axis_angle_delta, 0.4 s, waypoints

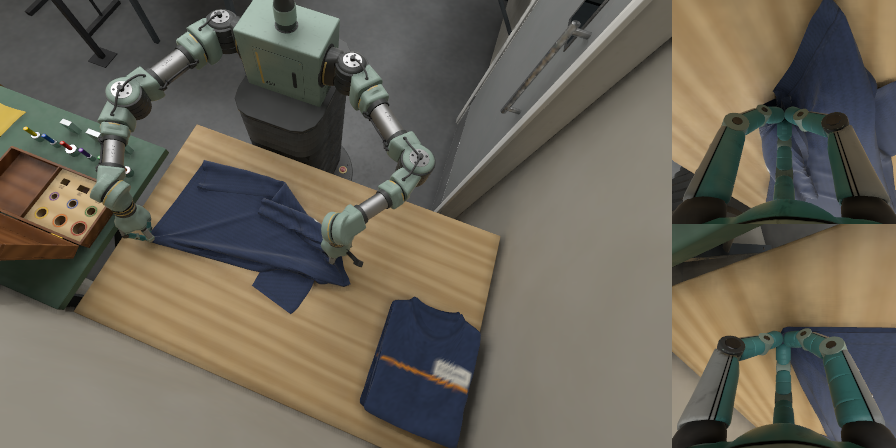R 713 -242 821, 26 2 -97, -69 71 -17, 2, tips 0 -10 144, 8 4 143, -8 3 143. L 533 363 847, 0 0 -100, 100 9 0, 2, tips 0 10 145, 8 -4 144, -8 -4 144. Base. Camera 774 414 1822, -32 -8 -94, -36 93 4

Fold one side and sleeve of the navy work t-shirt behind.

right position: 0.0 0.0 0.0; gripper: 0.0; thumb: 0.0 0.6 -0.3; index: -0.8 -0.4 -0.4; middle: 0.8 -0.4 -0.4
left position: -1.9 1.3 3.6; rotation: -0.03 0.00 1.00 1.0; gripper: 0.0; thumb: 0.0 -0.6 -0.3; index: -0.9 0.4 -0.5; middle: 1.0 0.4 -0.5
base: 0.0 0.0 0.0
